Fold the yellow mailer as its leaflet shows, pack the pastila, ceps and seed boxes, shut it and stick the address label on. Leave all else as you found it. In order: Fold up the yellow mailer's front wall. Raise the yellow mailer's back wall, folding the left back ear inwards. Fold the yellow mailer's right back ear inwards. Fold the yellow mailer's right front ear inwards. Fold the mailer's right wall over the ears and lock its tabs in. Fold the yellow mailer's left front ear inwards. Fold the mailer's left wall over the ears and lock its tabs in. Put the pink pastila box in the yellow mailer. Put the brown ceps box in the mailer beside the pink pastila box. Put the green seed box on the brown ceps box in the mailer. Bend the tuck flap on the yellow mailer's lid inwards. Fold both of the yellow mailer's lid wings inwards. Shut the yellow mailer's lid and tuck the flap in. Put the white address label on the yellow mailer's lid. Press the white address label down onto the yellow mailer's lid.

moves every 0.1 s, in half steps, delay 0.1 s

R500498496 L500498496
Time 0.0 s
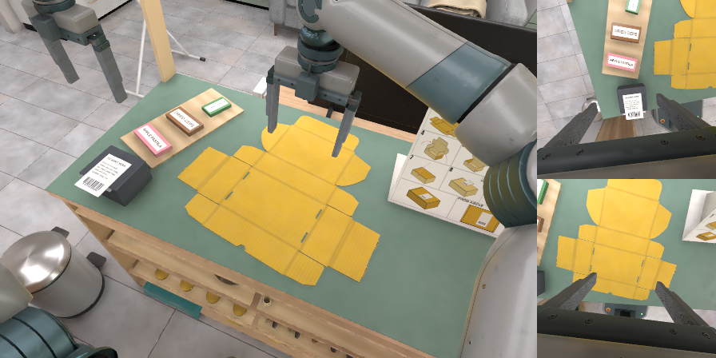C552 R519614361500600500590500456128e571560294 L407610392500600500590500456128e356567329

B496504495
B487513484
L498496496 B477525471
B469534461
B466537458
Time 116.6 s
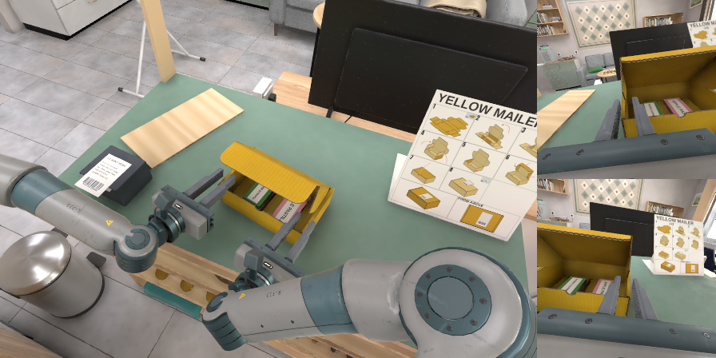C552 R523650335554522581583501445026e546576268 L477650365553522582584498446026e365612336

R539482423e539484475 L421482500e407490461
R566466431493502505500e570452443 L424480539493506505500e380472444
R572442443481500512500e591418406 L436472566481514510500e377450432
R555424459474500517500e587396387 L461464573471520514500
R535418474470500520500e574398384 L482458567466522516500
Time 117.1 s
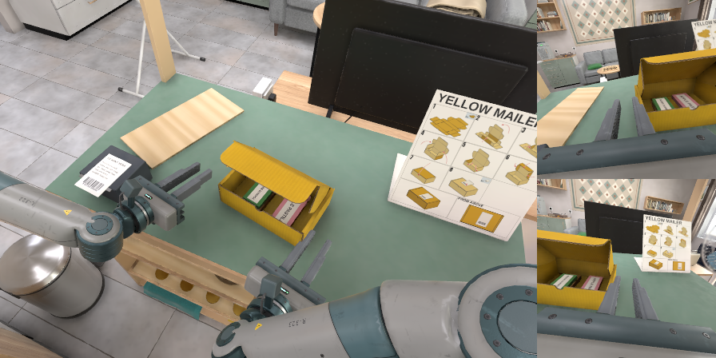C552 R530643321553528580583501444026e554569261 L463646369555528579582498443026e347607328

R520420483468500520500e557406388 L501458560464524517500
R509426493470500520500e540420402 L511458555463524515500
R494436503472498520500 L516460548465524514500e515408492
R479448513476498517500 L517464540467522512500e530406498
R470456518478498515500 L515466538471518512500e541414503
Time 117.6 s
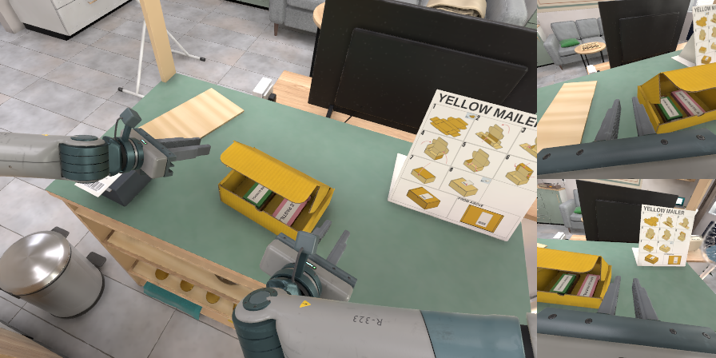C552 R533629319548551572583501444026e565550240 L463639381562552559572492431026e340592322

R468462522478500515500 L513468539471516512500e545434509
R463464525480500515500 L519470538471518514500e555458520
R454468532480500515500 L536476534468522516500e575480535
R444472539478498515500 L556482529464524517500e597502551
R439476544478498515500 L569488524460526517500e618512558
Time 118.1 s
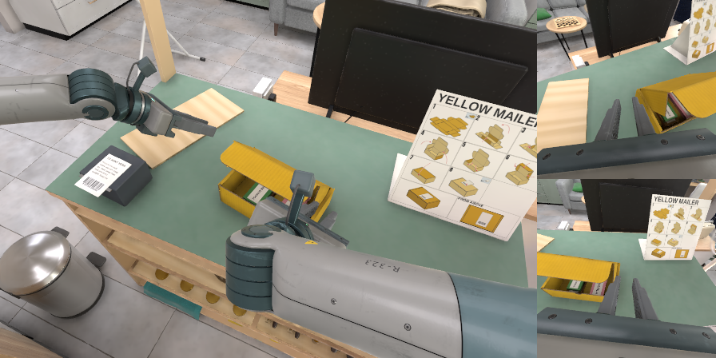C552 R526622325542566563583500444026e562544237 L467634390562568538564483425026e348580324

R437484546480498515500 L577492519460528517500e638514560
R437492544483500512500 L580494512460528517500e654514556
R439498542485500512500 L582496510462528517500e671512548
R437504544485500510500 L585502502462526515500e684516540
R433512546487498510500 L592510493463524515500
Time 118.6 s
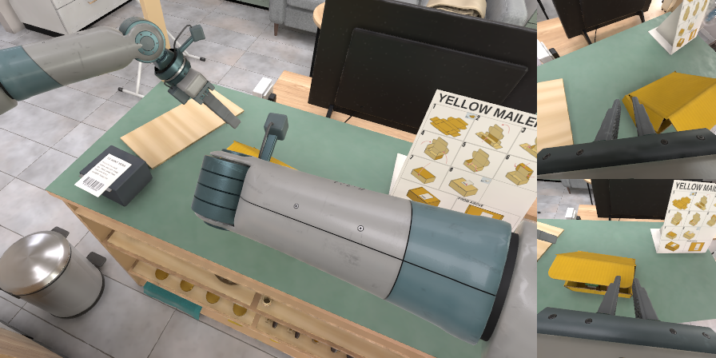C552 R513619334535577553583500444026e553544245 L482633395557582505553468421026e375581335

R430518551487498510500 L596518480467522514500
R430520551487498510500 L601530466471520514500
R433518548489498509500 L599538454475518513500
R452512532493500507500 L592540448479514511500
R472506518 L579536452483512508500
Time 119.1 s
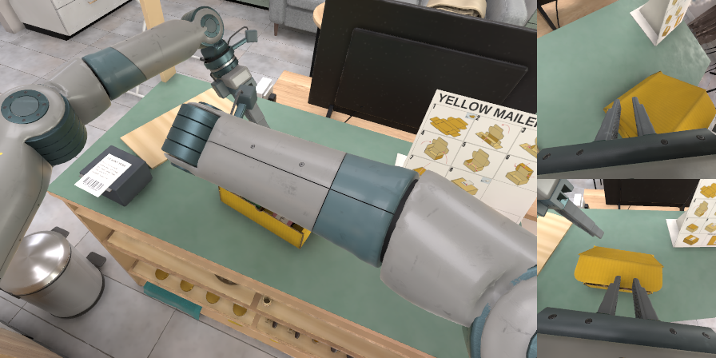C552 R500623345530584545584500445026e542550256 L502638390548585479544455422026e412587338

L552524465489506505500
hold
L509504489
hold
hold
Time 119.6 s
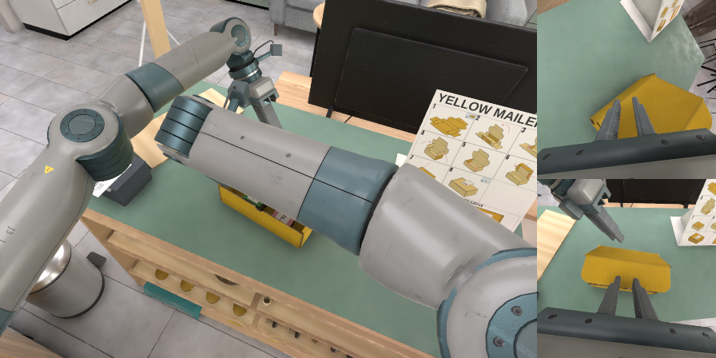C552 R497624346529585544583500445026e539552259 L510643385545585471543452424026e431593335

hold
hold
hold
R503498496 L499498492
hold
hold
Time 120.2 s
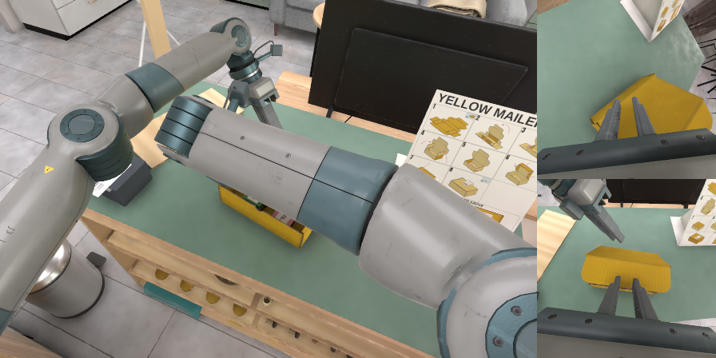C552 R497624346529585545583500445026e539552259 L510643385545585471543452424026e431593335

hold
hold
R502500502 L497508492500502500540
R505502505e495504505 L495520489500502500540
R505504509 L492530487500502500540
R507504509 L492532487500500500534e481512508
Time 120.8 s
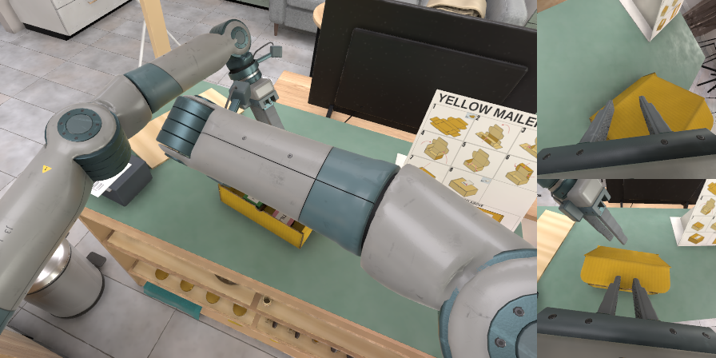C552 R498624347529585544583500445026e539552259 L510644385544585471542452423066e429593336

R507504509500500500500 L492528487
R507508507 L492522485
R504522502504500498500 L494518487
R500540498507500495500 L495516491
R497554494511500493500 L499516494
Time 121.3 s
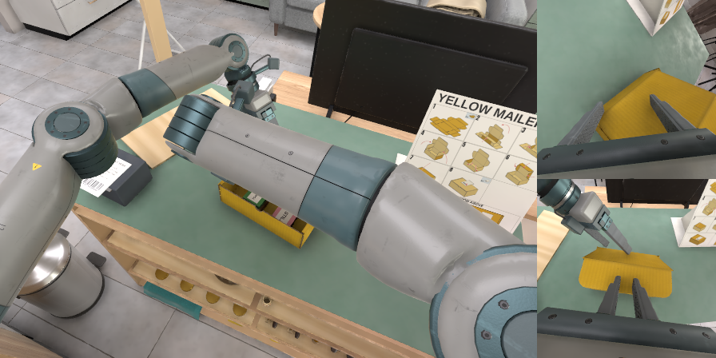C552 R499626349529585545583500445026e539553260 L509650383544585471542452423100e423594337

R497560494515500490500 L499516494
R502562498519500488500 L499516494
R504562503522500485500 L499516494
R509560509526500483500e475522523 L499516494
R512552515526500483500e471522524 L499516494
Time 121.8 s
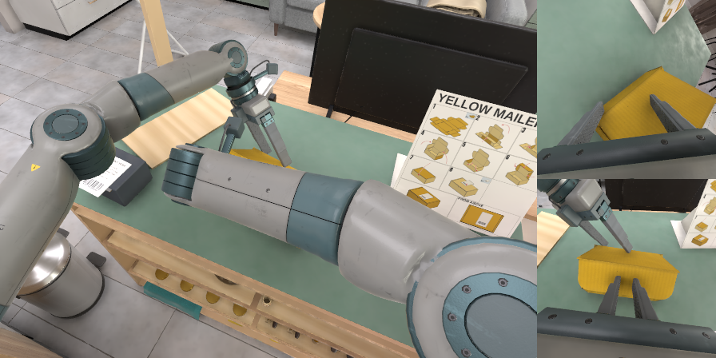C552 R499638349535577553583500445026e537556262 L509653383545585471542451424100e422596338

R512538515519500488500 L499514494
R509522511511500493500
hold
hold
hold
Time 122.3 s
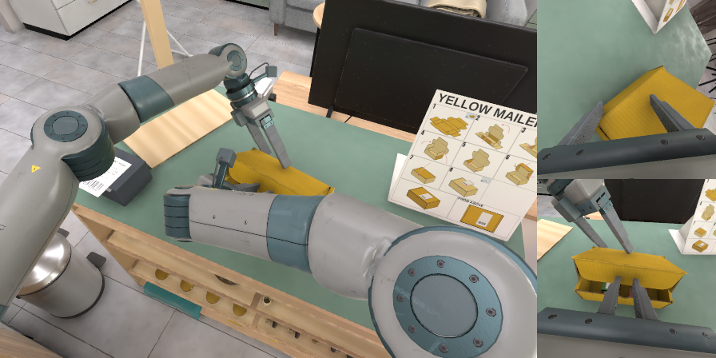C552 R500645351541567562584500445026e533559265 L509654383545584471542451424100e421597338

hold
R502508496506500497500 L497510494
R499520494509500493500 L497516494
R497530490513500490500 L497522494
R495532491513502490500 L497524494
R495530489513502492500 L497528494
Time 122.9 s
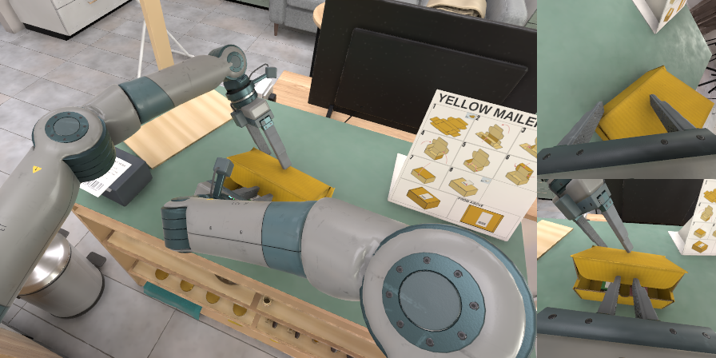C552 R499648350542563565584500445026e531560267 L509655383546584471542450424101e421598338

R497528490513502492500 L499530494
R499520494
R502510496505500495500e487508508 L499522494
hold
hold
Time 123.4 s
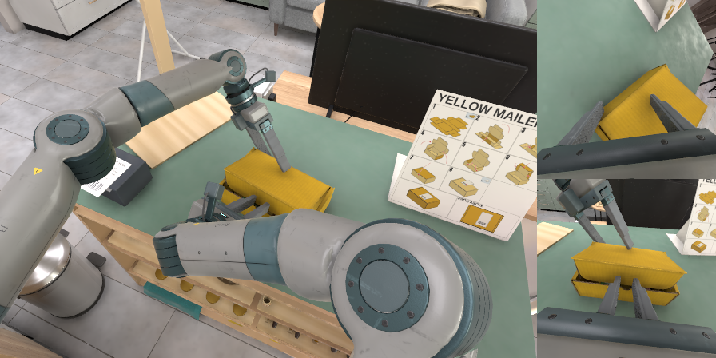C552 R498653348545556569583500445026e528564270 L508657382546584470541451423101e421599338

hold
R504498502
R499492494 L500516496
R489484479 L500520496
R489468463 L500526496
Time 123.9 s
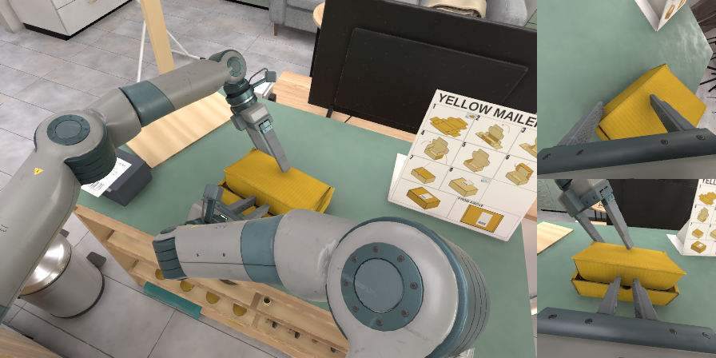C552 R498653348545556569584500445026e527563270 L508658382546584470541450424101e421599338

R500454452e509460475 L500528496
R519440443e526448463 L500528498
R535432441e541440453 L502526498
R543432442e550442448 L502522500
R546436448e550448448
